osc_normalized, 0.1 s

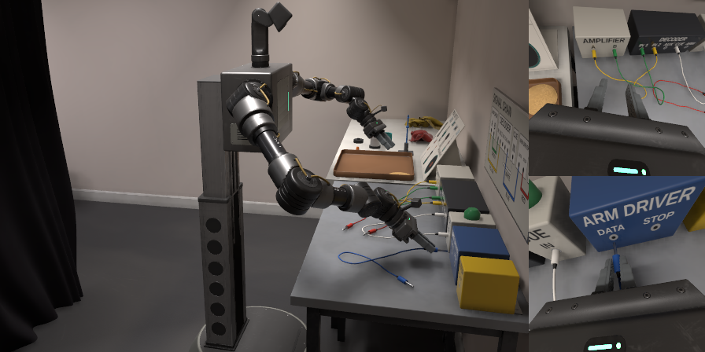R 648 -300 873, 78 0 -63, 0 -100 0, 12. L 513 355 1023, 69 -26 -68, -34 -94 0, 34. Base. Camera 506 -1787 1551, -23 93 -30, 97 24 -2

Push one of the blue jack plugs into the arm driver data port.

[0.040, 0.002, -0.001, 0.000, 0.000, 0.000, 1.00, 0.000, 0.000, 0.000, 0.000, 0.000, 0.000, 0.39, 0.000, 0.000, 0.000]
